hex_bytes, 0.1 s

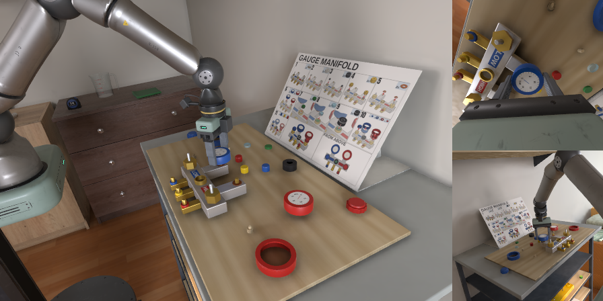R -60 368 683, 0 100 0, 43 0 90, 63. Camera 439, -5 46 88, 99 11 0

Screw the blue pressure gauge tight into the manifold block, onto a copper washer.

80080080080380095E7F0
